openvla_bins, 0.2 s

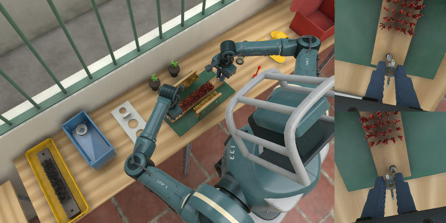R 256 -164 1303, 3 43 90, -65 -68 35, 16. L 15 18 1224, 5 43 90, 64 68 -36, 16. Base. Camera 1166, -4 -43 -90

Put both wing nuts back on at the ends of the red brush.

125 128 128 128 128 128 1 130 125 129 128 128 128 0 128 128 128
